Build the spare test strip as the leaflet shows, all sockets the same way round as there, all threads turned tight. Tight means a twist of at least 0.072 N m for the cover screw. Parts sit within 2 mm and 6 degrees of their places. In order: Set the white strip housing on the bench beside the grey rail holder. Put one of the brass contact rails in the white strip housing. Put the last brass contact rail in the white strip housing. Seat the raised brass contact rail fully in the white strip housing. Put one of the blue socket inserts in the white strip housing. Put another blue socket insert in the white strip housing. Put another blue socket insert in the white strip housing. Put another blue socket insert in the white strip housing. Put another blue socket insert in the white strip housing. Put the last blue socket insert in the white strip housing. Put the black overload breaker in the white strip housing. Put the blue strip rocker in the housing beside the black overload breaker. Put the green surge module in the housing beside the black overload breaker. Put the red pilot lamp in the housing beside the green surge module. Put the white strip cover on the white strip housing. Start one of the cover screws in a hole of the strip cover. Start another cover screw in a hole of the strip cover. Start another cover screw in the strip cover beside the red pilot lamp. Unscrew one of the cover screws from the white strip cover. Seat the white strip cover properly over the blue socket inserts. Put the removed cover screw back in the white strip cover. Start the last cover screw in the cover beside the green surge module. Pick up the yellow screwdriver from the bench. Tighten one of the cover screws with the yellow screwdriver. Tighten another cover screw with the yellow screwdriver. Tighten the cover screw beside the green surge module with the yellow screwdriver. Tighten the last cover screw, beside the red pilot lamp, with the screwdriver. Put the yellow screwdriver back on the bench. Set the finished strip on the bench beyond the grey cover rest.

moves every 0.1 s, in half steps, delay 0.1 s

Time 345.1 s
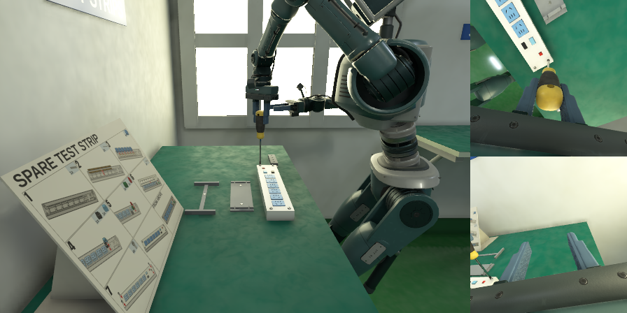C517 R541549587402506479479500598058e669539605 L524553518500600501425499566032e543454459

L500502500500550500500
L500502500500594500500
L498502501500614500500
L498502501500618500500
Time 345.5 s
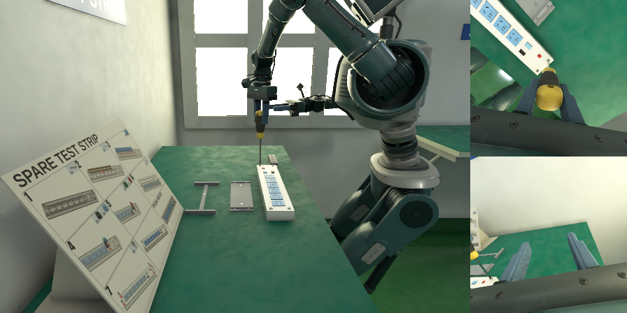C517 R541549587402506479479500598058e669540605 L524553519500600500453499588032e539457457

L498502501502620499500
L498502501502620499500
L500502500502620499500e472532482
L500502500502620499500
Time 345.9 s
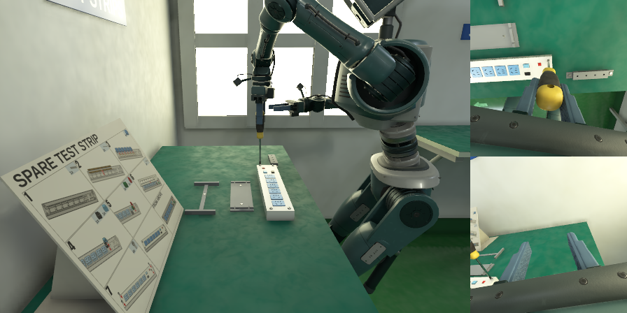C517 R540549587402506479479500598058e669539605 L524553519500600500538500592032e532465451

L501502502500618500500
L501502502500618500500
L500502500502618499500e483532489
L500502500500618497500
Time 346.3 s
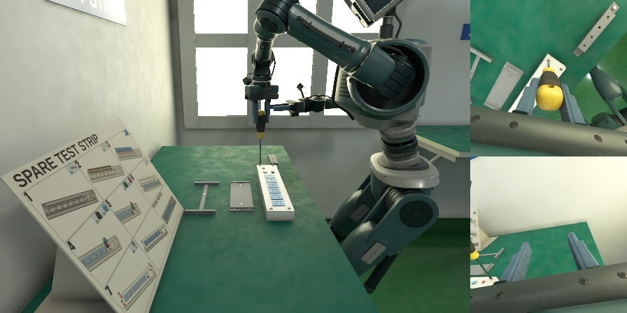C517 R541549587402506479479500598058e669540605 L524553519500600500596500528032e527472449

L502502499500618500500
L502502499500620500500e485526492
L502502499499618498500
L500502500499618498500
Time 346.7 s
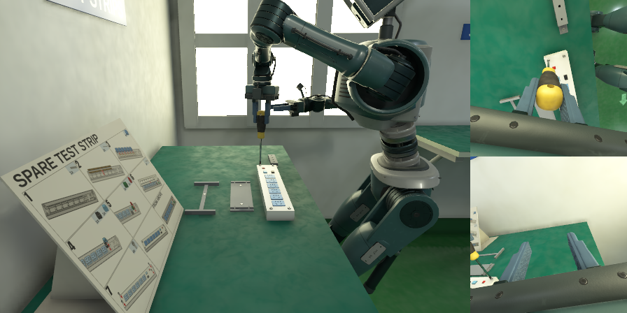C517 R540549587402506479479500598058e669539605 L524553519500600500582500443032e523478447

L500502497499618498500e490524495
L500502497499618498500
L500502497500618500500
L500502497500618500500e493518495
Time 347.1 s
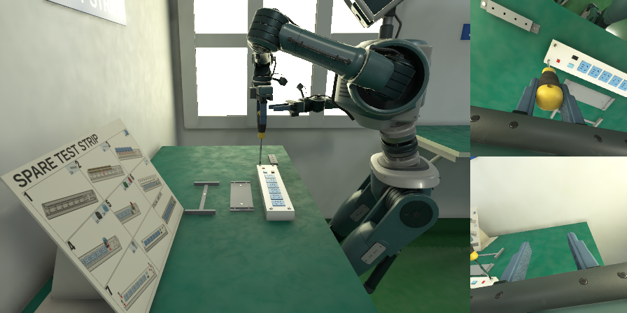C517 R541549587402506479479500598058e669540605 L524553519500600500509500400032e521483445

L500502497499618498500
L499500498497608500500
L500496500497552500500
L500490500498486501500
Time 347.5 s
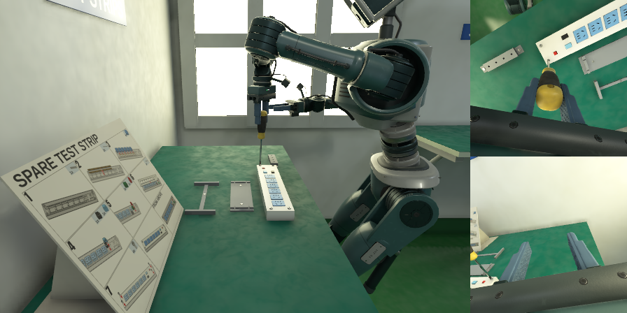C517 R540549587402506479479500598058e669539605 L524553519499600500431500428032e520487444

L502490499498434501500
L501494502500406500500e508476504
L500498503502394499500
L498498501500392500500
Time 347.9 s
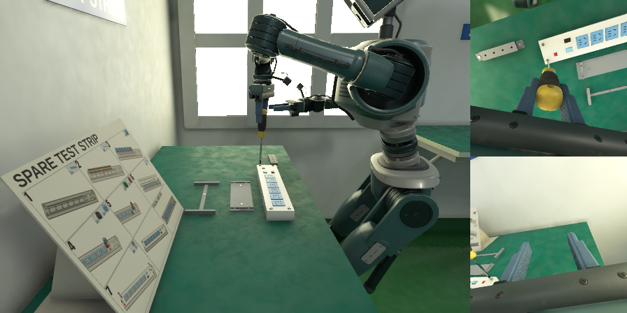C517 R540549587402506479479500598058e669540605 L524552519499600499462499408032e521485445

L500500500500392500500
L501500502500392500500e511474507
L501500502500390500500
L498498501500392500500
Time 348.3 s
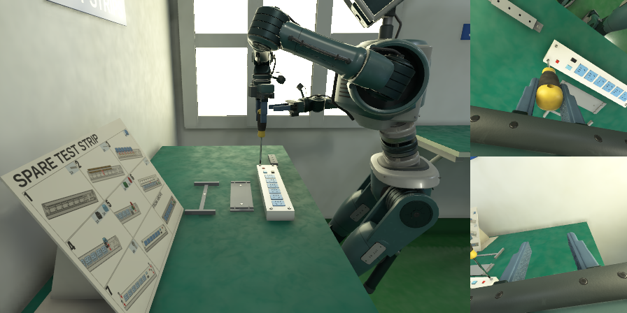C517 R540549587402506479479500598058e669539605 L524552519500600499541499409032e522480446

L498500501500392500500
L500500500500390500500
L500498500501390502500e515470506
L500498500500392500500
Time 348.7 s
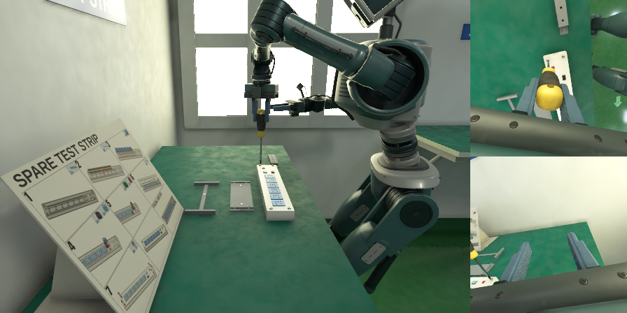C517 R540549587402506479479500598058e669539605 L524552519501600499594499467032e524476447

L499500498500392500500
L499500498500390500500e519470510
L500500500500390500500
L500500500498390501500
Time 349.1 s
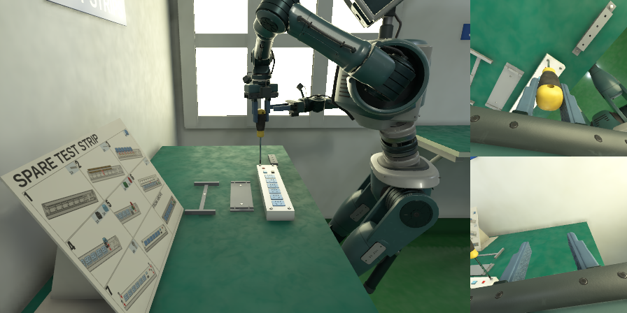C517 R540549587402506479479500598058e669540605 L524552519501600500589499546032e528469448

L499500498498392501500
L499498498500392500500e527466516
L500498500500392500500
L500500500500392500500
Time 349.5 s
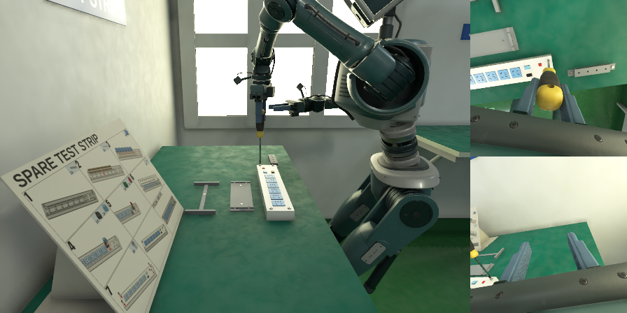C517 R540549587402506479479500598058e669539605 L524552519501600501527499596032e533463452

L502500499500390500500
L502500499500394500500
L500506500500414500500
L500512500500438500500
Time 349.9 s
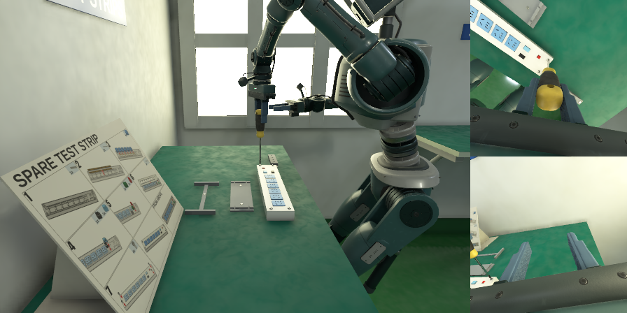C517 R540549587402506479479500598058e669540605 L524552518500600501449499586032e540456456

L500508500500468500500
L500502500500490500500
hold
hold
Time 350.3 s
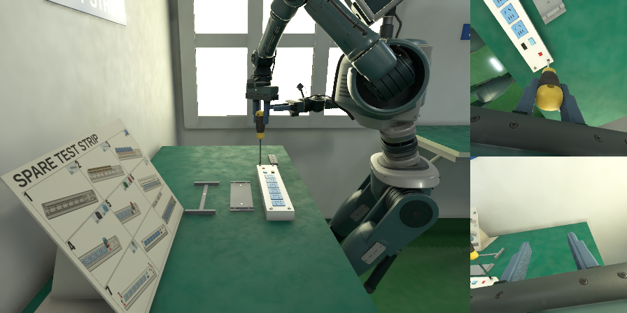C517 R541549587402506479479500598058e669539605 L524553518500600501426499568032e542455459

L500502500500550500500
L500502500500600500500
L498502501502618499500
L498502501502620499500e465534474
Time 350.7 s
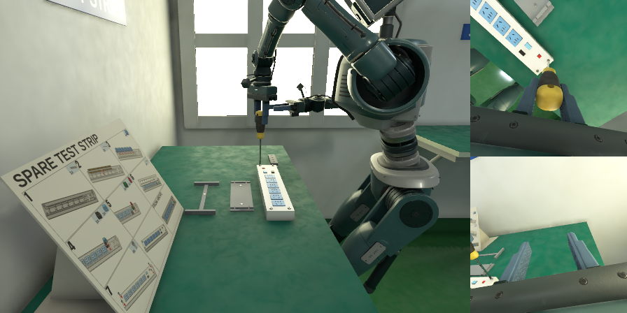C517 R541549587402506479479500598058e669540605 L524553519499600500454499589032e539457456

L498502501500620500500
L500502500500620500500
L500502500502620499500
L500502500502620499500
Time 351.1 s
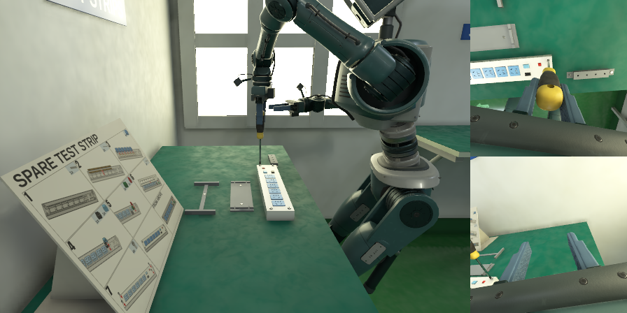C517 R541549587402506479479500598058e669539605 L524553519500600500540500592032e532464452

L501502502502618499500e477532488
L501502502500620500500
L501502502500620500500
L500502500500618497500
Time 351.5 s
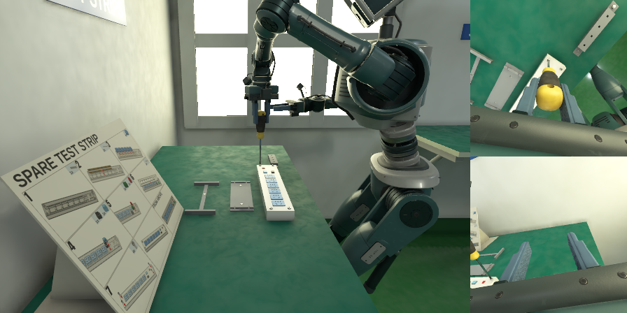C517 R540549587402506479479500598058e669539605 L524553519500600500596500527032e527471449

L500502500500620497500e485530492
L502502499500618497500
L502502499500618500500
L502502499500618500500e489524493
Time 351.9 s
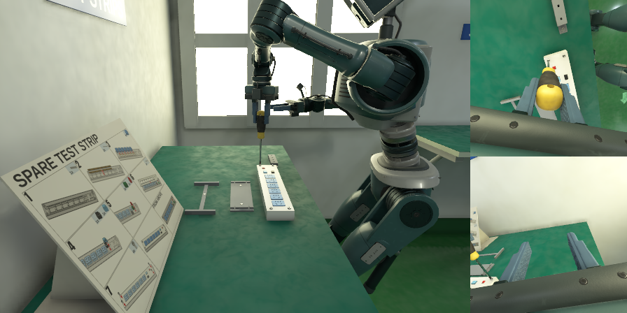C517 R540549587402506479479500598058e669540605 L524553519500600499582500442032e524478447

L500502497499620498500
L500502497499620498500
L500502497499618498500e492520496
L500502497499618498500
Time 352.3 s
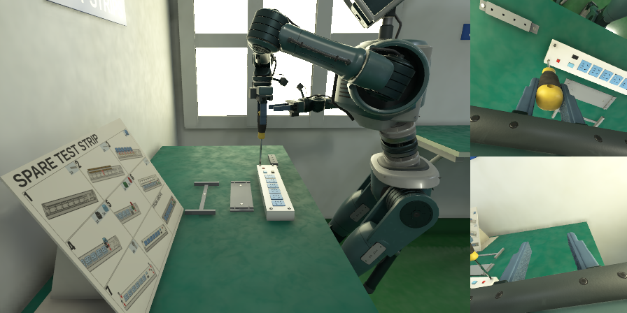C517 R540549587402506479479500598058e669539605 L524553519499600500507500400032e521483445

L500502497499618498500
L499502498499608498500
L499496498499552498500e500502500
L500490500500486500500
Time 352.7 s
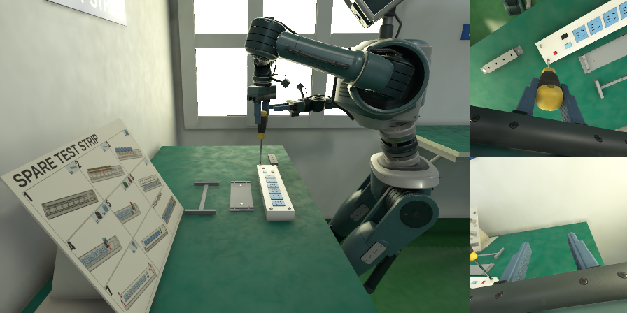C517 R540549587402506479479500598058e669539605 L524554519499600500429500429032e519488444

L503490500498434501500
L501496502498406501500
L498498501500394500500
L500498500500392500500e508478504
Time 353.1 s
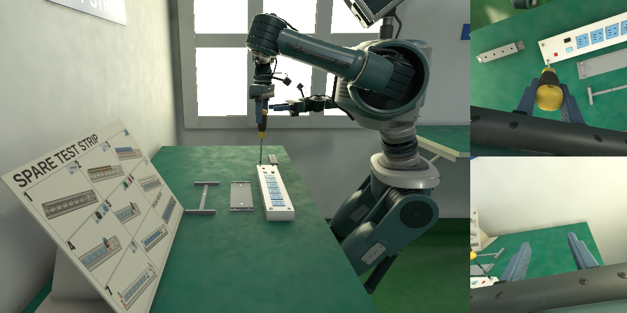C517 R540549587402506479479500598058e669539606 L525552519499600499460499408032e521485445

L501500502500390500500
L500500503500390500500
L498500501500390500500e510476505
L500498500501390502500
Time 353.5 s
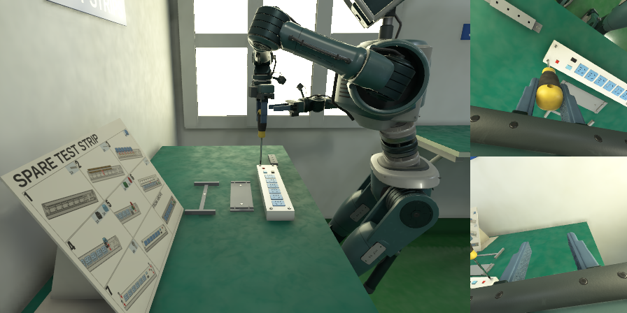C517 R540549587402506479479500598058e669539606 L524552519500600499539499408032e522481446

L500498500501392502500
L500500500500392500500
L497500500500392500500e514474507
L498500501500390500500
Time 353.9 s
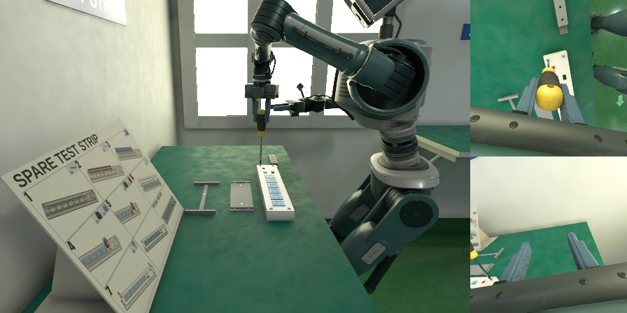C517 R540549587402506479479500598058e669540605 L524552519501600499594499465032e524476447

L500498500500392500500
L500498500500392500500
L500500500500392500500e522468510
L500500500500390500500
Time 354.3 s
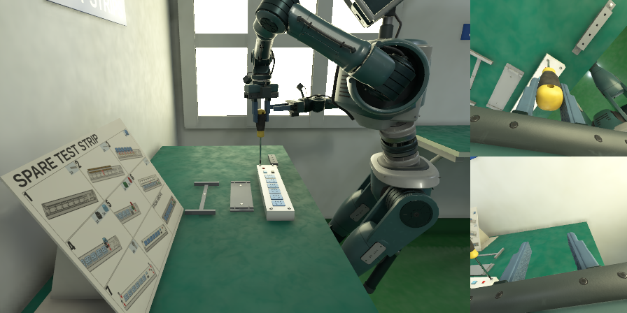C517 R540549587402506479479500598058e669539605 L524552519501600500590499544032e528470448

L499500498500390500500
L499500498500392500500
L502500499498392501500
L502498499498392501500e533464524
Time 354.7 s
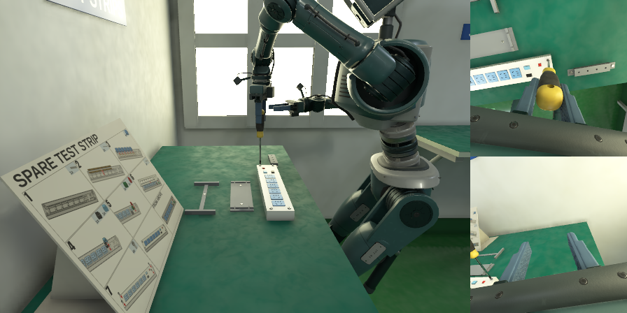C517 R540549587402506479479500598058e669539605 L524552519501600501529499596032e533463451

L502498499500392500500
L500500500500394500500
L500506500500414500500
L500510500500438500500
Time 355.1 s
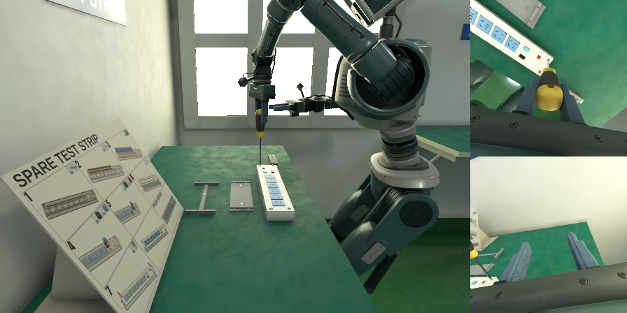C517 R540549587402506479479500598058e669540605 L524552518500600501451499587032e540456456

L500508500500466500500
L500504500
hold
hold
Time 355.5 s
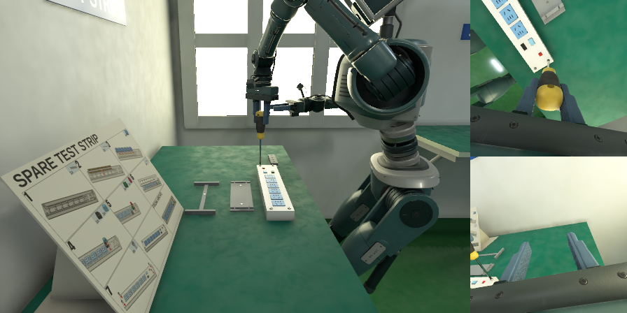C517 R541549587402506479479500598058e669539605 L524553518499600501427499569032e542455459

L500504500500550500500
L500504500500600500500
L498504501502618499500
L497504500502620499500
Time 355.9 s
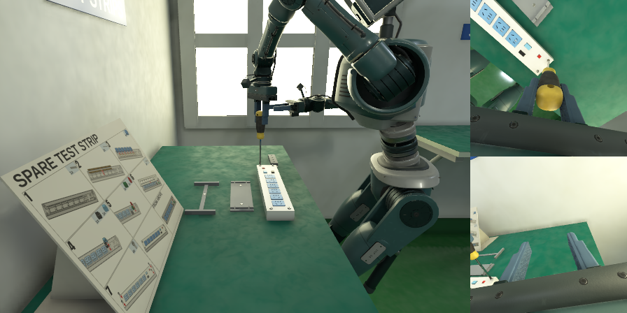C517 R541549587402506479479500598058e669540605 L524553519499600500456499590032e539457457

L498502501502622499500e468534477
L500502500500622500500
L501502502500622500500
L500502500502620499500
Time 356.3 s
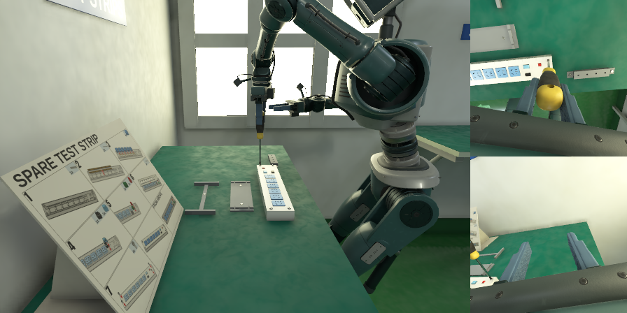C517 R540549587402506479479500598058e669540605 L524554519500600500541500591032e532464452

L500502500500620497500
L500502500500620497500e480532488
L500502500502620499500
L503502500500622500500
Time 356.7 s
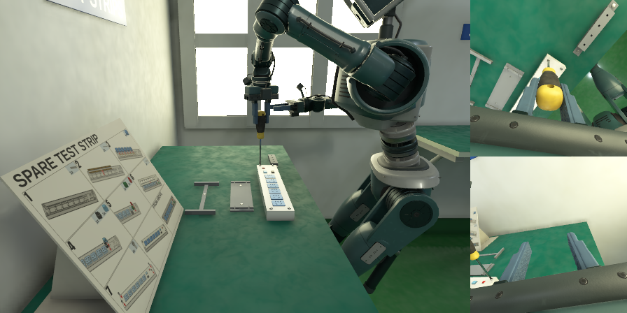C517 R540549587402506479479500598058e669539605 L524554519500600500597500526032e527471449

L503502500500620500500
L500502500500618497500e485528492
L499502498500618497500
L502502499499620498500
